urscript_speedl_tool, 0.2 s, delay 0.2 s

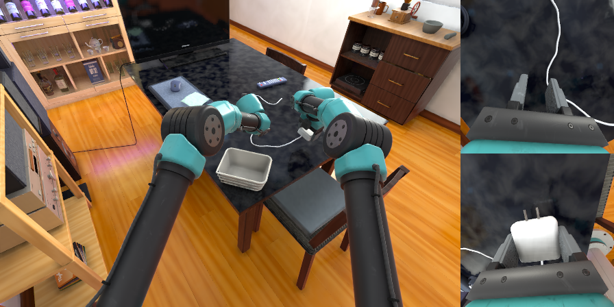R 342 672 795, 2 99 16, 58 12 -81, 68. L 69 660 815, -1 87 49, 99 6 -8, 34. Camera 753, 0 71 70, 100 0 0

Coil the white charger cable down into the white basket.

speedl(in_tool([0.002, 0.001, 0.001, 0.00, 0.00, 0.00]), a=5) # right
rq_move(87) # right
speedl(in_tool([0.010, 0.039, 0.040, -0.06, 0.15, 0.01]), a=5) # left
rq_move(162) # left
